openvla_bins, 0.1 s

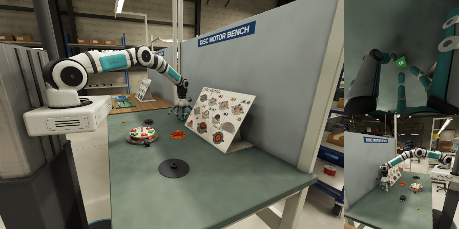R 77 20 1182, 2 96 28, -18 28 -94, 45, tips 0 -30 146, 112 -37 129, 18 25 147, -18 24 146, -113 -36 129. Base. Camera 389, -1 -96 -28

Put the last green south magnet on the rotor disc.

128 132 129 128 129 128 59 128 131 128 128 128 128 126 126 128 130 126 128 128 128 128 128 128 128
